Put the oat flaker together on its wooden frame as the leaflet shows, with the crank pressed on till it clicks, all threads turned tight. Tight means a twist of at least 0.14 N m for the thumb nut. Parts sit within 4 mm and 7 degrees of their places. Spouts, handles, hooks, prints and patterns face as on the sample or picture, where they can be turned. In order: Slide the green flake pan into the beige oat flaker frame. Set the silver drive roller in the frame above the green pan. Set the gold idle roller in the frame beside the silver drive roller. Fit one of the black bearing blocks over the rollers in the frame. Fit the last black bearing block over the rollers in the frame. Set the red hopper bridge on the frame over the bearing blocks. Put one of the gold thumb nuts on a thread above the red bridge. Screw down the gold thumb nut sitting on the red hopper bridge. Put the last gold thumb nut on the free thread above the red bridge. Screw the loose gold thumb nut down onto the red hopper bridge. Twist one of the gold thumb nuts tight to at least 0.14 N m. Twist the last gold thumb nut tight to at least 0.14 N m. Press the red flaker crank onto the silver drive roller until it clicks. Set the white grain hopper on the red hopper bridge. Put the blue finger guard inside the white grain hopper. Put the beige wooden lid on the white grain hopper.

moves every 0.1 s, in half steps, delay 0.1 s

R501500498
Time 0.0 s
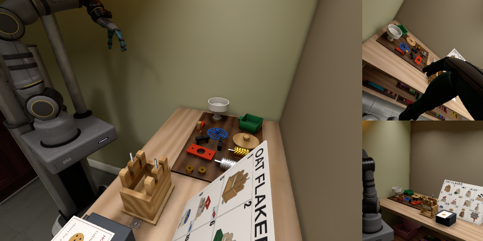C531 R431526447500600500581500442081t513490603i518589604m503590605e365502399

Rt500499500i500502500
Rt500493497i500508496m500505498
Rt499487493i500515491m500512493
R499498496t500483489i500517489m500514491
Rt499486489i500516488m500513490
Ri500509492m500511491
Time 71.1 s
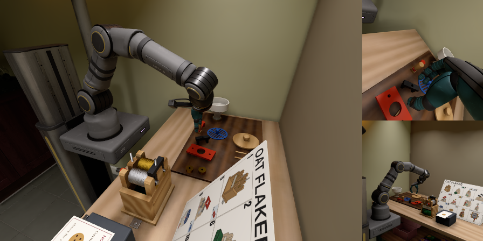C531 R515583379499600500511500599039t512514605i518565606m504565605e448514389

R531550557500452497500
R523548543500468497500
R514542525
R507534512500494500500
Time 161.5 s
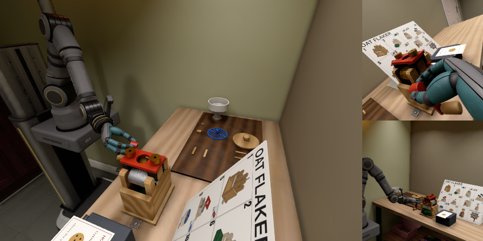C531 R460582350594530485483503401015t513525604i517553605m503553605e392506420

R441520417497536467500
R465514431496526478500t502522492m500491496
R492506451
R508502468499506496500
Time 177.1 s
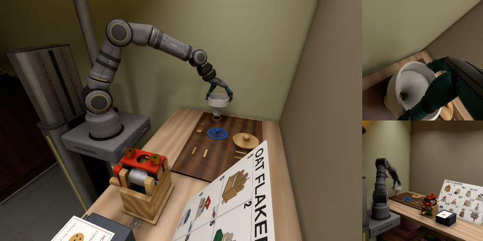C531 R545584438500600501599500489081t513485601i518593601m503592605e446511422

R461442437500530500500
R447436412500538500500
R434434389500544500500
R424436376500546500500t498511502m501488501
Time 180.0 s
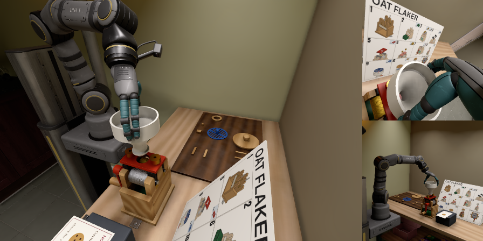C531 R477547328502600500515500401081t514485601i518593602m503591605e404503397

hold
R503500500
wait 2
R502502499
R502504499498500501500
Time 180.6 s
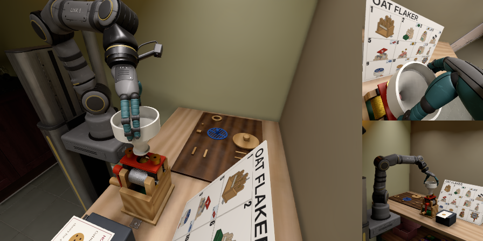C531 R477547328502600500515500401081t514485601i518593602m503591605e404503397

R502506499
R502510499
R502512499
R502516499t497509502i500485504
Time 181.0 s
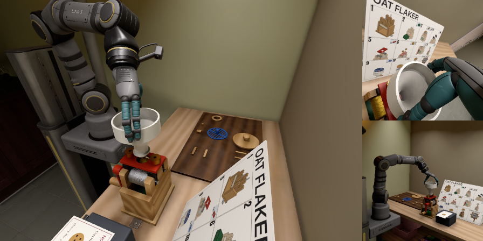C531 R477549328501600500515499401081t514485601i518593602m503591605e405503397

R500520500
R500522500
R502520499
R502516499
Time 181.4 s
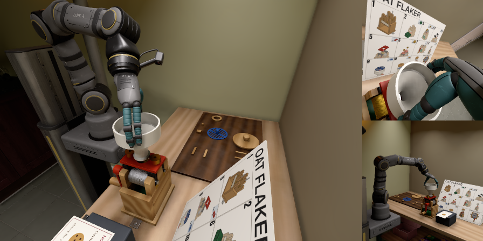C531 R477552328501600500515499401081t514485601i518592602m503591605e405503397

hold
hold
hold
hold
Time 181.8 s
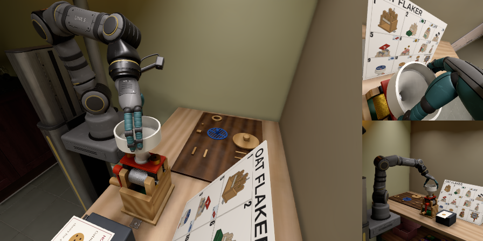C531 R477554328501600500515499401081t514485601i518592602m503591605e405503398

hold
hold
hold
hold
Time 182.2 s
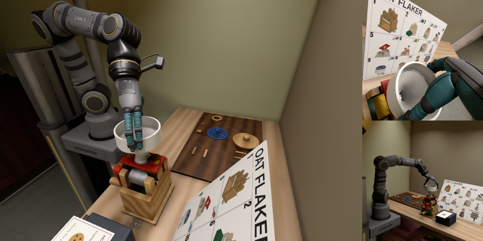C531 R477554328501600500515499401081t514485601i518592602m503591605e405503398

hold
hold
hold
hold
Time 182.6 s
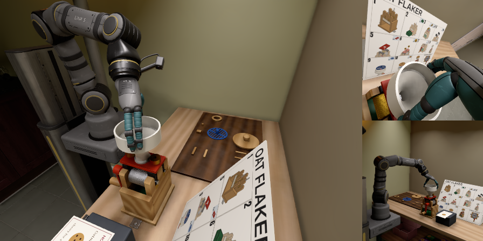C531 R477554328501600500515499401081t514485601i518592602m503591605e405503398

hold
hold
hold
hold
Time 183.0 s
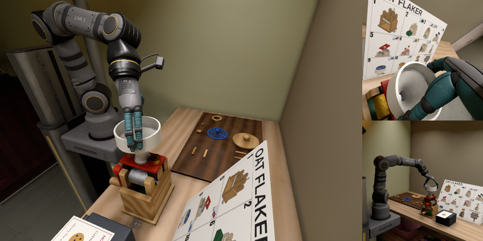C531 R477554328501600500515499401081t514485601i518592602m503591605e405503398

hold
hold
hold
hold
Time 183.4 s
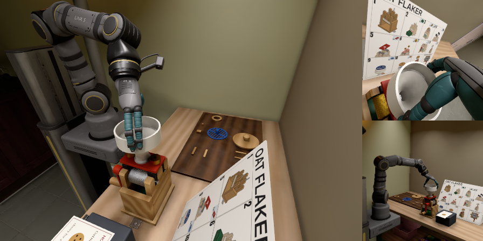C531 R477554328501600500515499401081t514485601i518592602m503591605e405503398

hold
hold
hold
hold
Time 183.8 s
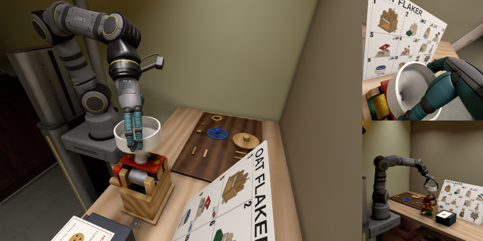C531 R477554328501600500515499401081t514485601i518592602m503591605e405503398

hold
hold
hold
hold
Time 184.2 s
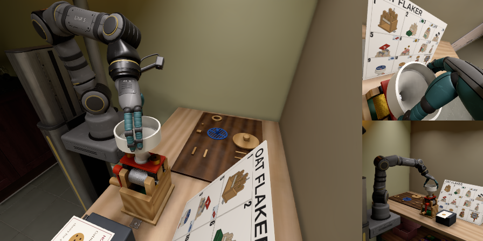C531 R477554328501600500515499401081t514485601i518592602m503591605e405503398

hold
hold
hold
R502502499t498507502i500489503m501491501
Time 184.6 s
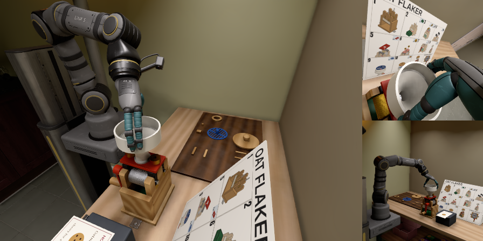C531 R477554328501600500515499401081t514485601i518592602m503591605e405503398

R502504499t500502500i500497501m500498500
Rt500499500i500501500m500501500
R500502500t500499499i500501499m500501499
R500500500t500498499i500501499m500502499
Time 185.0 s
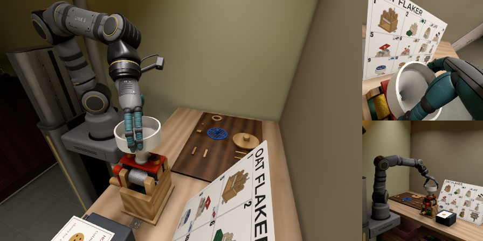C531 R477554328501600500515499401081t514483600i518595601m503593605e405503398

R502496499t500498499i500501499m500502499
R502480499t502497499i500502499m500503499
R502462499t499498499i500502499m500502499
R502454499t499500500m500505497
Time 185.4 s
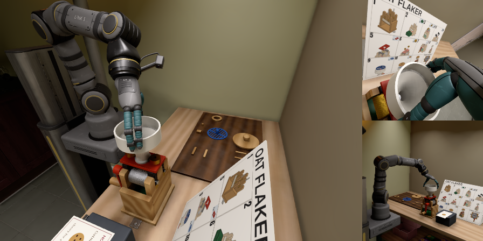C531 R477553328501600500515499401081t515480599i518596599m503595603e405503398

R500458500m500504497
R500468500m500502497
R502476499m500500499
Ri499501500
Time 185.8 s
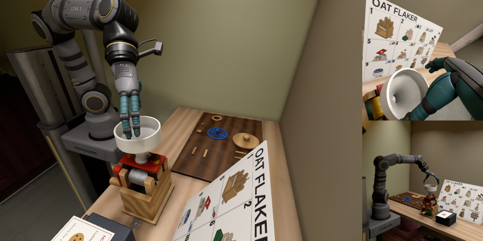C531 R477546328501600500515499401081t513480599i518597599m503599600e405503398

R502494499
hold
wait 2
R513482513500494500500t500505503i500493504m500494504
R526468530500488500500t499511505i500488506m500489505
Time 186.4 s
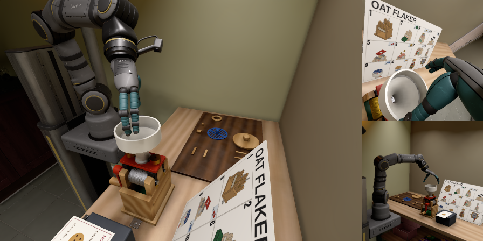C531 R477544328501600500515499401081t513480599i518598599m503599600e405503398

R551472559500478500500t500511505i500487506m500487504e497500492
R569494583500472500500t500512503i500488503m500488502
R585520603500470500500t500511502i500491501m500490501
R594536615501470502500i500490500m500488500
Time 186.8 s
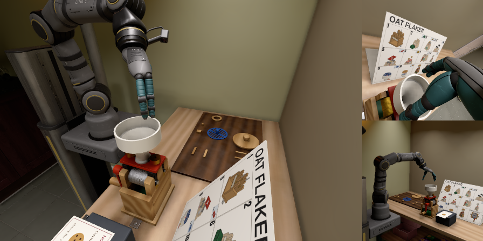C531 R484541337502600499526499403080t513492604i517584605m504585605e405503397

R596550618501470502500t500502500i500489500m500488500
R596558618501470502500t500504500i500489500m500488500
R594564615502470499500t500509500i500489500m500489500
R593568613502472499500t500511500i500496500m500495500
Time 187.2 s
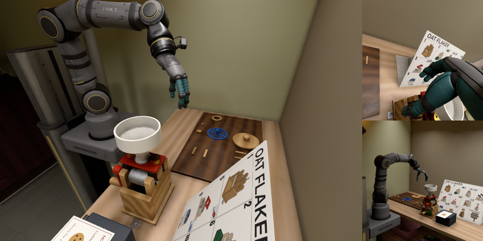C531 R498547355501600500541499409061t513499605i517572606m504572605e411502399

R590574613502472499500t500510500i500495500m500496500
R590578610500474500500t500505500i500499500m500499500
R588584607500474500500i500494499m500496499
R585588603502474499500i500499500m500499500
